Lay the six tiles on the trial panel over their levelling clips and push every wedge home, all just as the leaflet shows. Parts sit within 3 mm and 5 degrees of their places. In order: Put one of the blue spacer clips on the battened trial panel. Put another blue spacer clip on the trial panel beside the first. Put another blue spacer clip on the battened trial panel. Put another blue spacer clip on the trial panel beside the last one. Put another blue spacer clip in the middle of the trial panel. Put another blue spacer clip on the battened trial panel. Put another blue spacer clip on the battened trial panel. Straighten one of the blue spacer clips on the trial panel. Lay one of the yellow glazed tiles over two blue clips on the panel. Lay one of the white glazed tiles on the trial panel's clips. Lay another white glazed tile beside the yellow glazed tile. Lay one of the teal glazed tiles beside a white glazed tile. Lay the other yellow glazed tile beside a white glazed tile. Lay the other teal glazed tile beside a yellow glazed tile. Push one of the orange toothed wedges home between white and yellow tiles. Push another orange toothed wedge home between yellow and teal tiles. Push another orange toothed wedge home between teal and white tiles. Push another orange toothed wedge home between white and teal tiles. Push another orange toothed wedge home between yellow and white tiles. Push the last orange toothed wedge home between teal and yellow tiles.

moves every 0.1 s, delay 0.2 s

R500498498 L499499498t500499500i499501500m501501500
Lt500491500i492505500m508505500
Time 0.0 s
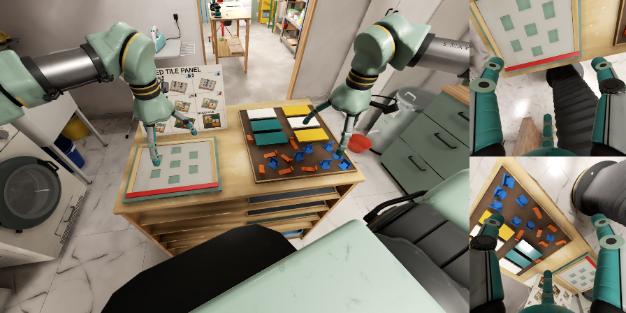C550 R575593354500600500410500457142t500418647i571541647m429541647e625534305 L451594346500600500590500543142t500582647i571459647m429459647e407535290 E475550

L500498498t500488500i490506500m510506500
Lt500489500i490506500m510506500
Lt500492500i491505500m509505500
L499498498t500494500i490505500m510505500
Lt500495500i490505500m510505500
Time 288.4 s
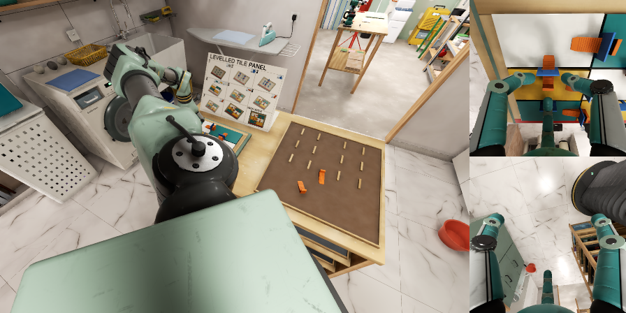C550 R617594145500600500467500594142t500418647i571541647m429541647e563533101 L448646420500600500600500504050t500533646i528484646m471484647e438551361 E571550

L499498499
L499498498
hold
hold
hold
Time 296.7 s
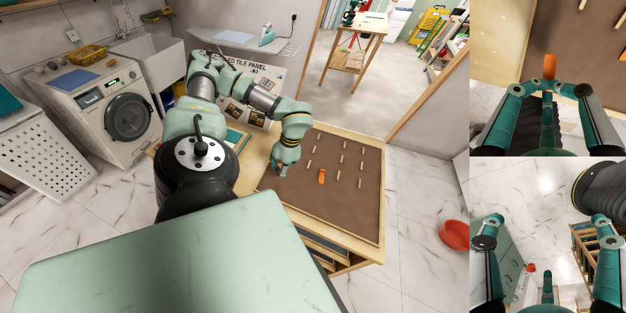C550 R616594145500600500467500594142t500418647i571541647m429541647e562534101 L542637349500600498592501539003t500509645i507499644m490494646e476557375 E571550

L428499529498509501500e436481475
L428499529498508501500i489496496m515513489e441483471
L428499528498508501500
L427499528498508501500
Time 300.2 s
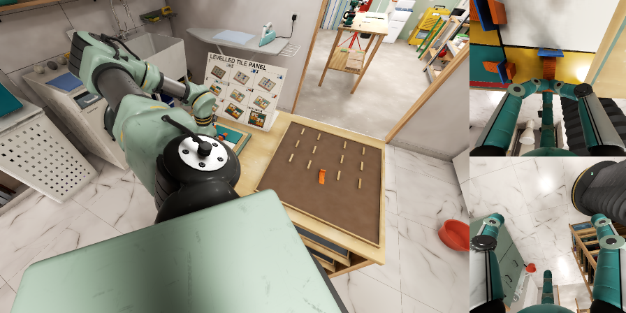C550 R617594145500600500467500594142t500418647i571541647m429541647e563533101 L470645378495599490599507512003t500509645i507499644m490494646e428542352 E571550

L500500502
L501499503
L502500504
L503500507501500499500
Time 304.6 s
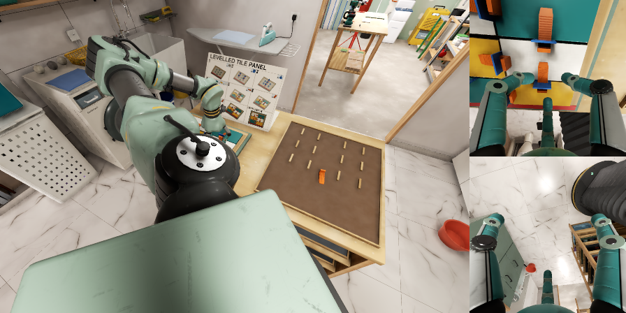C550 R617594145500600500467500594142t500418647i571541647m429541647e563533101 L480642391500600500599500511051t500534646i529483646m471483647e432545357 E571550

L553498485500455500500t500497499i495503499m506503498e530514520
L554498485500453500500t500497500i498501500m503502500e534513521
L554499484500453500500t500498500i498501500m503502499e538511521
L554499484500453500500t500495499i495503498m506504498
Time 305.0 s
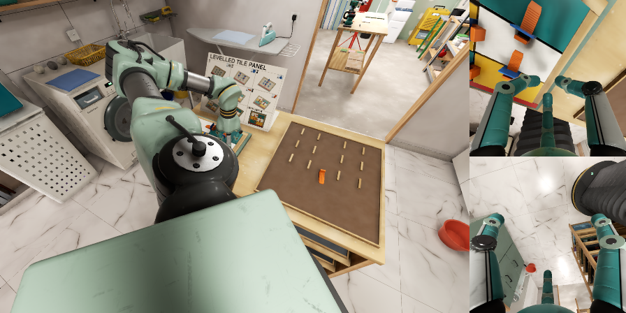C550 R617594146500600500467500594142t500418647i571541647m429541647e563533101 L495640388500600500585500552029t500522646i520489646m481489647e439549362 E571550

L554499484500453500500t500499500i499501500m501501500
L554498484500452500500t500497499i495503498m505503498
L555498485500452500500t500502501i501499501m497498501
L555498484500452500500i501499501
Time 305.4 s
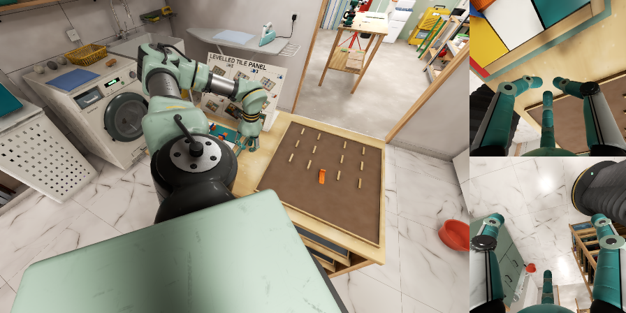C550 R617594145500600500467500594142t500418647i571541647m429541647e562533101 L515639382500600500542500591020t500518646i516491645m485492645e454553369 E571550

L555499485500453500500t500502501
L554499484500452500500m498499501e553505508
L554499485501452499500e554503505
L554498485501452499500e553504502
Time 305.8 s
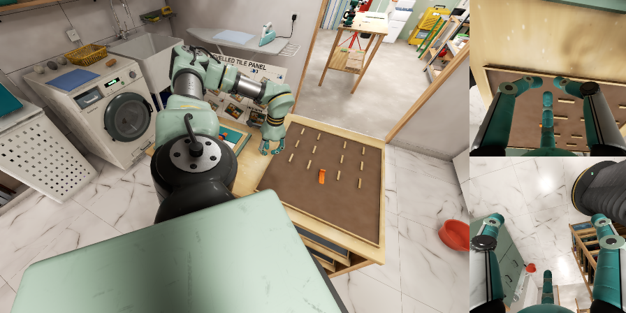C550 R617594145500600500467500594142t500418647i571541647m429541647e562533101 L538639376499600500476500597022t500519647i516491646m484491646e472556374 E571550

L554499485500453499500
L554499484500453500500
L554499484500453500500
L553499484500453500500
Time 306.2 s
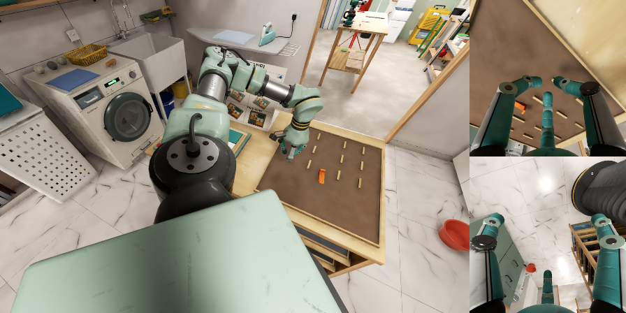C550 R616593145500600500467500594142t500418647i571541647m429541647e562533101 L558639371500600500425500566023t500520647i516490646m483490646e491557375 E571550

L551500486500455499500
L540503488500464499500
L529505491500474499500
L521507494501480499500e523520489
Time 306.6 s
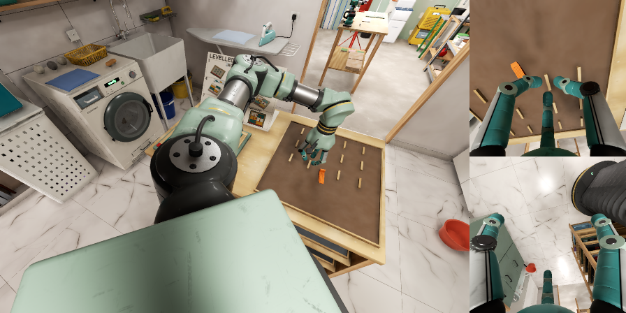C550 R616593145500600500467500594142t500418647i571541647m429541647e562533101 L578639365499600500401499513023t500520647i516490646m483490646e510561372 E571550

L518507495501484500500e515530488
L515508496500487500500e511536487
L509508497500491500500e508531489
L503505499500495500500
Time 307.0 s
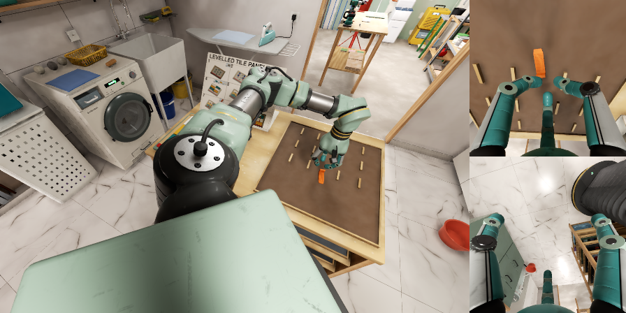C550 R616594145500600500467500594142t500418647i571541647m429541647e561534101 L588642363500600500401500484023t500520647i516490646m483490646e519568368 E571550

hold
hold
L499498500500500499500
hold
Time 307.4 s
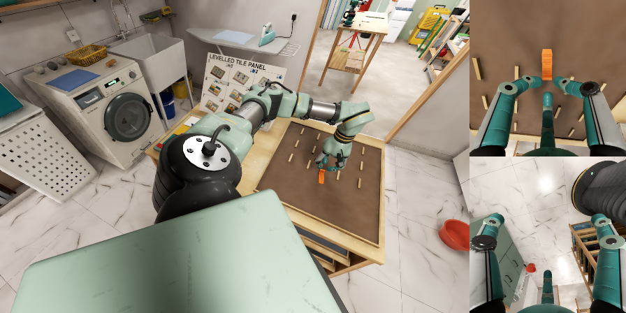C550 R616594145500600500467500594142t500418647i571541647m429541647e561534101 L590645362499600500403499475023t500520647i516490646m483490646e520576366 E571550

hold
hold
L499501498500502500500
L500504496500504500500
L500510496
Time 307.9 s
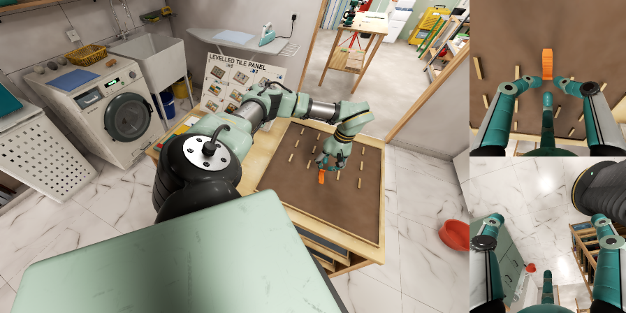C550 R616594145500600500467500594142t500418647i571541647m429541647e562534101 L590644362500600500403500475023t500520647i516490646m483490646e520576366 E571550

L500515498t500496500i497502500m503502500
L499517500t500495500i496502500m504502500
L499514500t500495500i496502500m504502500
L499508500t500495500i496502500m504502500
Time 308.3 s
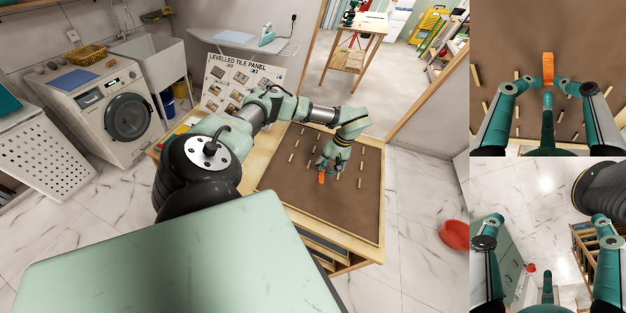C550 R616594145500600500467500594142t500418647i571541647m429541647e561534101 L591649361500600500402500479020t500518647i515491646m484491647e521577365 E571550

L498503500t500495500i496502500m504503500
Lt500495500i496502500m504503500
Lt500495500i496503500m502501500
Lt500497498i496502498m505503497
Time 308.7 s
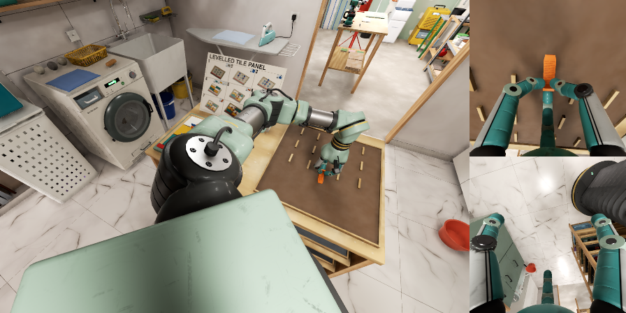C550 R616594145500600500467500594142t500418647i571541647m429541647e561534101 L591652361500600500402500479011t500512647i512493647m488493647e521580364 E571550

Lt500492495i489507493m513507492
Lt500487491i482510487m520512486
L499499501t500486492i481509487m521512486
Li484505490
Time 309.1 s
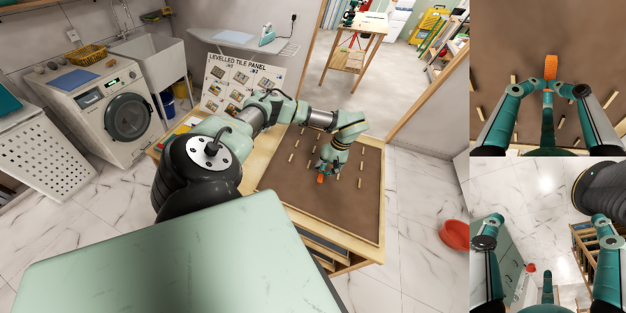C550 R616594145500600500467500594142t500418647i571541647m429541647e561534101 L591652361500600500402500479004t500509646i509497645m489494646e521580364 E571550

Li484504491m520513486
Lt500492496i490500495m514510491
hold
Li489500495m515511490
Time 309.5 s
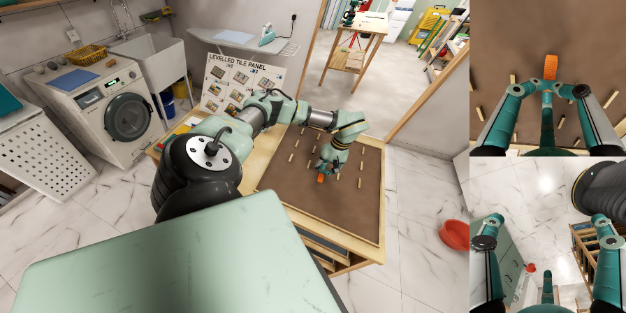C550 R616594145500600500467500594142t500418647i571541647m429541647e561534101 L591652361500600500402500479002t500507645i507498644m490493646e521580364 E571550

hold
L498496501
L496491501500501500500
L489481503500506500500i488499495m514512490
L479471505500512500500
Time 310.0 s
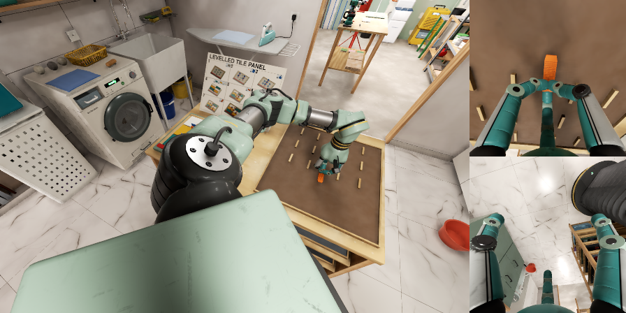C550 R616594145500600500467500594142t500418647i571541647m429541647e561534101 L590652361500600500402500479003t500508645i507498644m490493646e521579364 E571550

L463466508499521500500
L448466512499530500500
L435474515498538501500i488499495m516513489
L428484516498543501500t499490495i486500493m518514487
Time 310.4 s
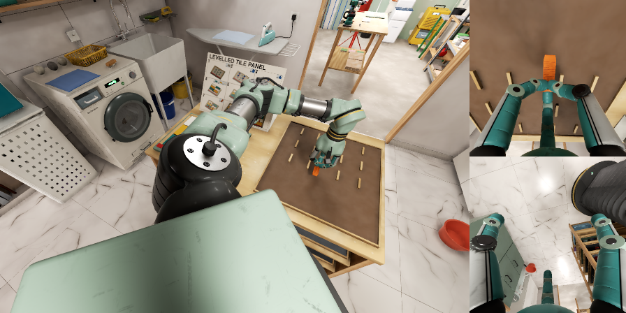C550 R616594145500600500467500594142t500418647i571541647m429541647e561534101 L584643363500600500400500492003t500508645i507497644m489494646e514574369 E571550

L425493517498545501500t499489493i484501491m520515485
L424498517498545500500t499488493i483501491m521515484
L424499517498545500500t499488493m520515486
L424499517498545500500
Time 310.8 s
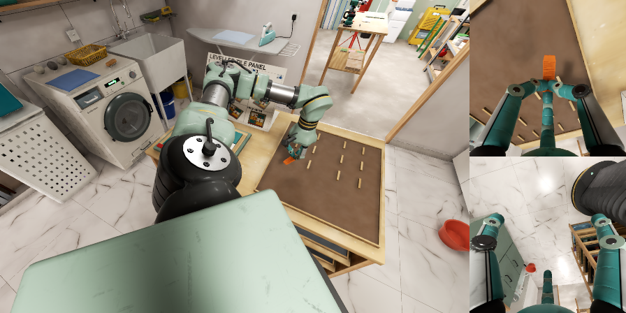C550 R616594145500600500467500594142t500418647i571541647m429541647e562534101 L556636369499600498413500548002t500507645i507497644m489494646e491565374 E571550

L424499517498546500500
L424499517498546499500
L424499517497546499500
L424499517497545499500t500488493i485508489m521512487
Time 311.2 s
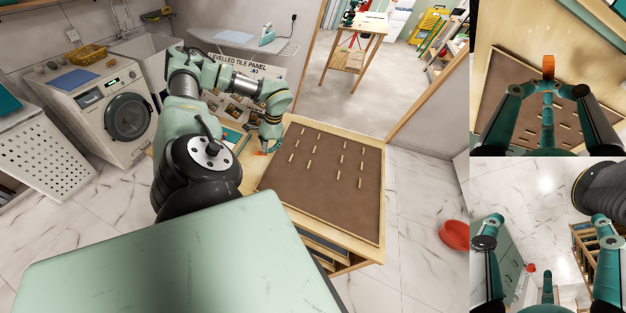C550 R616594145500600500467500594142t500418647i571541647m429541647e562534101 L529637375498600497453502588002t500507645i506497644m489494646e466555373 E571550

L425499516498545499500e455472478
L425499517498545499500e457475476
L425498517498546498500e463477476
L424498517497546498500
